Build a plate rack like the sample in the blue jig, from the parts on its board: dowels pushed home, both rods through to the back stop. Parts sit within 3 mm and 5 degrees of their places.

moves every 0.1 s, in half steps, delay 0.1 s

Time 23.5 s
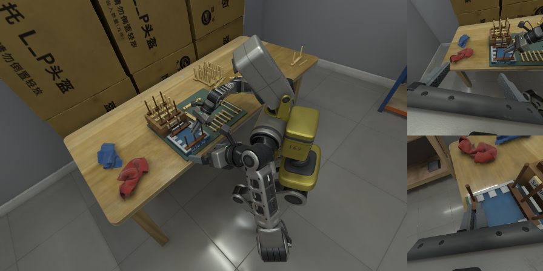C547 R457695435439568459443499582008e524686515 L480641360430550551571536561110e527674293

hold
R500500500
hold
hold
hold
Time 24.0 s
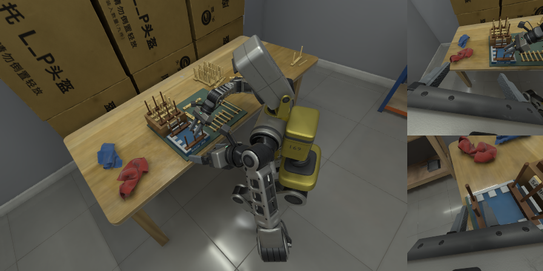C547 R457695435439568459443499582034e524686515 L480641360430550551571536561110e527674293

R511478515500506498507
R518462531500514498500
R513470542500524498500
R504490546500532498500
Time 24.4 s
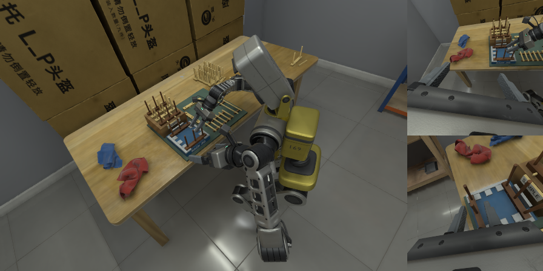C547 R460690439437569464450499586041e524683517 L480641360430549552571536561110e527674293

R502498549503536497500
R499500551503536497500
R500500549501536496500
R500502549501536496500
